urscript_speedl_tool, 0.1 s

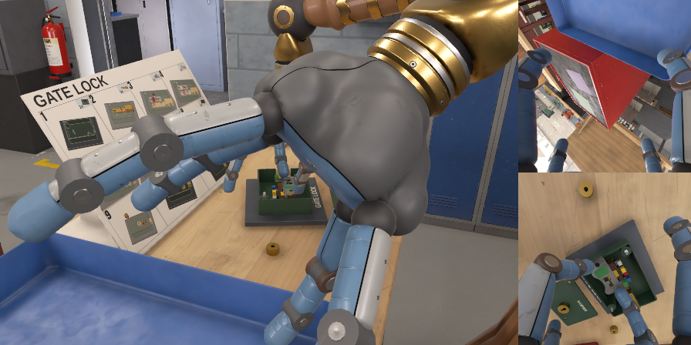R 52 348 729, 0 100 -1, -28 1 96, 52, tips 0 -35 178, 117 0 176, 1 37 179, -128 0 171. L -45 184 224, -72 64 -25, 53 75 40, 195, tips 0 110 179, 110 0 179, 0 -110 179, -110 0 179. Base. Camera 1274, -1 42 91, 100 2 0

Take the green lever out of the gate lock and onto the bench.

speedl(in_tool([0.013, -0.215, 0.025, 0.00, 0.00, 0.00]), a=5) # right
rq_move(206) # right
set_thumb([0.000, 0.000, 0.000]) # right
set_index([0.000, 0.000, 0.000]) # right
set_middle([0.000, 0.000, 0.000]) # right
set_ring([0.000, 0.000, 0.000]) # right
speedl(in_tool([0.000, 0.000, 0.000, 0.00, 0.00, 0.00]), a=5) # left
rq_move(0) # left
set_thumb([0.000, 0.000, 0.000]) # left
set_index([0.000, 0.000, 0.000]) # left
set_middle([0.000, 0.000, 0.000]) # left
set_ring([0.000, 0.000, 0.000]) # left
set_base([0.000, 0.000, 0.00])
